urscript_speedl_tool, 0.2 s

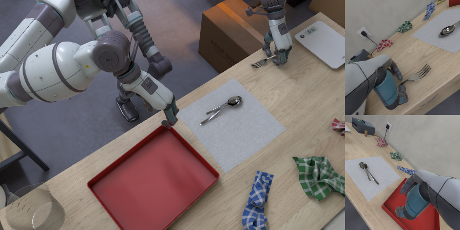R -42 785 461, 0 100 0, 82 0 -57, 44, tips 22 26 153, 30 90 155, 6 90 154. L 402 937 806, 0 100 0, -50 0 87, 8, tips 24 -38 134, 26 -78 136, 8 -54 92. Base. Camera 1790, 0 87 50, 100 0 0

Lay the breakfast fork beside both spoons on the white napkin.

speedl(in_tool([0.000, 0.000, 0.000, 0.00, 0.00, 0.00]), a=5) # right
rq_move(160) # right
set_thumb([0.000, 0.000, 0.000]) # right
set_index([0.000, 0.000, 0.000]) # right
set_middle([0.000, 0.000, 0.000]) # right
speedl(in_tool([0.000, 0.000, 0.005, 0.00, 0.00, 0.00]), a=5) # left
rq_move(238) # left
set_thumb([0.000, 0.000, 0.000]) # left
set_index([0.000, 0.000, 0.000]) # left
set_middle([0.000, 0.000, 0.000]) # left
set_base([0.000, 0.000, 0.00])
